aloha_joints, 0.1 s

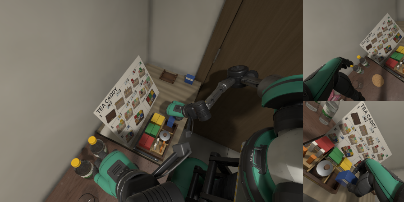R joints 42 49 -63 134 17 -99 62, 387 -154 144, 0 -25 -97, 100 -1 0, 15, tips 15 25 124, 15 67 125, 6 44 63, -10 42 56, -22 42 51. L joints 61 54 -25 125 69 -103 34, 429 205 401, 0 0 -100, -96 27 0, 96, tips 15 12 123, 21 -106 124, 4 -106 125, -13 -107 122, -28 -104 102. Torso joints 328. Base. Camera 346 254 848, 21 -53 -82, -90 -42 4
[1.057, 0.934, -0.429, 2.176, 1.204, -1.796, 0.588, 1.00, 0.015, 0.012, 0.123, 0.021, -0.106, 0.124, 0.004, -0.106, 0.125, -0.013, -0.107, 0.122, -0.028, -0.104, 0.102, 0.728, 0.864, -1.103, 2.334, 0.301, -1.728, 1.090, 0.16, 0.015, 0.025, 0.124, 0.015, 0.067, 0.125, 0.006, 0.044, 0.063, -0.010, 0.042, 0.056, -0.022, 0.042, 0.051, 0.328, 0.000, 0.000, 0.000]

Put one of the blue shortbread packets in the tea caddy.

[1.058, 0.933, -0.430, 2.175, 1.204, -1.796, 0.588, 1.00, 0.015, 0.012, 0.123, 0.021, -0.106, 0.124, 0.004, -0.106, 0.125, -0.013, -0.107, 0.122, -0.028, -0.104, 0.102, 0.699, 0.834, -1.157, 2.330, 0.233, -1.733, 1.129, 0.00, 0.015, 0.033, 0.122, 0.016, 0.059, 0.123, 0.006, 0.044, 0.064, -0.010, 0.042, 0.056, -0.022, 0.042, 0.051, 0.328, 0.000, 0.000, 0.000]
